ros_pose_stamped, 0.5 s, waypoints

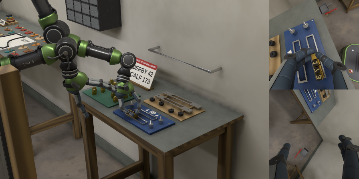R 361 -231 229, 67 -2 -74, 74 -2 67, 126, tips 0 -75 146, 12 74 147, -12 74 147. L 517 21 38, 32 -45 -83, -95 -15 -29, 6, tips 0 12 146, 12 -8 145, -12 -13 147. Base. Camera 348 -1615 888, 10 91 -41, 99 -13 -4
right_pose: {position: {x: 0.3614, y: -0.2311, z: 0.2289}, orientation: {x: 0.670, y: 0.649, z: 0.250, w: 0.258}}
right_gripper: {position: 0.1261}
right_thumb: {thumb_x: 0.0000, thumb_y: -0.0749, thumb_z: 0.1456}
right_index: {index_x: 0.0115, index_y: 0.0737, index_z: 0.1467}
right_middle: {middle_x: -0.0115, middle_y: 0.0737, middle_z: 0.1467}
left_pose: {position: {x: 0.5173, y: 0.0207, z: 0.0383}, orientation: {x: 0.704, y: -0.648, z: 0.283, w: 0.058}}
left_gripper: {position: 0.0056}
left_thumb: {thumb_x: 0.0000, thumb_y: 0.0124, thumb_z: 0.1461}
left_index: {index_x: 0.0115, index_y: -0.0076, index_z: 0.1453}
left_middle: {middle_x: -0.0115, middle_y: -0.0130, middle_z: 0.1468}
base: {forward: 0.0000, left: 0.0000, turn_left: 0.000}

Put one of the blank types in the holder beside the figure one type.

right_pose: {position: {x: 0.3613, y: -0.2310, z: 0.2290}, orientation: {x: 0.670, y: 0.649, z: 0.250, w: 0.259}}
right_index: {index_x: 0.0115, index_y: 0.0736, index_z: 0.1468}
right_middle: {middle_x: -0.0115, middle_y: 0.0736, middle_z: 0.1468}
left_pose: {position: {x: 0.5172, y: 0.0207, z: 0.0389}, orientation: {x: 0.705, y: -0.648, z: 0.283, w: 0.058}}
left_gripper: {position: 0.0176}
left_thumb: {thumb_x: 0.0000, thumb_y: 0.0189, thumb_z: 0.1462}
left_index: {index_x: 0.0115, index_y: -0.0145, index_z: 0.1457}
left_middle: {middle_x: -0.0115, middle_y: -0.0176, middle_z: 0.1470}
base: {forward: 0.0000, left: -0.0001, turn_left: 0.000}
